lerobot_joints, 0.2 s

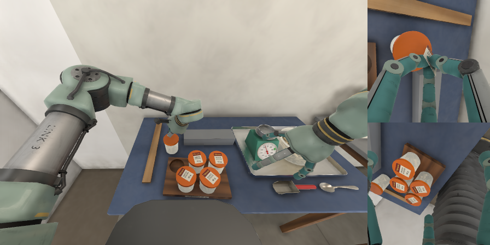R joints 104 79 -81 139 -108 103 36, 338 -292 1022, 21 22 -95, -97 13 -18, 142, tips 0 -83 146, 71 41 147, -71 41 146. L joints 105 7 -112 99 -140 108 96, 554 59 941, 45 35 -82, 64 52 57, 0, tips 0 10 145, 6 -2 144, -5 -2 145. Torso joints 324. Base. Head 0 40. Camera 110 -2 1368, 76 0 -65, 0 -100 0
{"right_j1.pos": 104.3, "right_j2.pos": 78.8, "right_j3.pos": -80.7, "right_j4.pos": 139.2, "right_j5.pos": -107.6, "right_j6.pos": 103.4, "right_j7.pos": 36.3, "right_grip.pos": 100, "right_thumb_x.pos": 0.0, "right_thumb_y.pos": -82.6, "right_thumb_z.pos": 146.4, "right_index_x.pos": 70.8, "right_index_y.pos": 40.9, "right_index_z.pos": 146.8, "right_middle_x.pos": -70.9, "right_middle_y.pos": 41.1, "right_middle_z.pos": 146.4, "left_j1.pos": 105.4, "left_j2.pos": 7.4, "left_j3.pos": -112.3, "left_j4.pos": 99.0, "left_j5.pos": -140.4, "left_j6.pos": 108.4, "left_j7.pos": 95.8, "left_grip.pos": 0, "left_thumb_x.pos": 0.0, "left_thumb_y.pos": 9.6, "left_thumb_z.pos": 144.9, "left_index_x.pos": 6.0, "left_index_y.pos": -2.3, "left_index_z.pos": 144.4, "left_middle_x.pos": -5.0, "left_middle_y.pos": -2.2, "left_middle_z.pos": 144.8, "t1.pos": 324.0, "forward.pos": 0.0, "left.pos": 0.0, "turn_left.pos": 0.0, "pan.pos": 0.0, "tilt.pos": 40.1}

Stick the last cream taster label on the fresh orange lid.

{"right_j1.pos": 104.3, "right_j2.pos": 78.9, "right_j3.pos": -80.7, "right_j4.pos": 139.2, "right_j5.pos": -107.6, "right_j6.pos": 103.4, "right_j7.pos": 36.2, "right_grip.pos": 100, "right_thumb_x.pos": 0.0, "right_thumb_y.pos": -82.7, "right_thumb_z.pos": 146.7, "right_index_x.pos": 70.3, "right_index_y.pos": 40.6, "right_index_z.pos": 147.3, "right_middle_x.pos": -70.9, "right_middle_y.pos": 41.0, "right_middle_z.pos": 146.5, "left_j1.pos": 105.4, "left_j2.pos": 7.5, "left_j3.pos": -112.5, "left_j4.pos": 98.7, "left_j5.pos": -139.9, "left_j6.pos": 109.1, "left_j7.pos": 96.2, "left_grip.pos": 1, "left_thumb_x.pos": 0.0, "left_thumb_y.pos": -2.3, "left_thumb_z.pos": 138.9, "left_index_x.pos": -9.9, "left_index_y.pos": 5.6, "left_index_z.pos": 134.5, "left_middle_x.pos": 11.0, "left_middle_y.pos": 6.8, "left_middle_z.pos": 133.8, "t1.pos": 324.0, "forward.pos": 0.0, "left.pos": -0.1, "turn_left.pos": 0.0, "pan.pos": 0.1, "tilt.pos": 40.1}
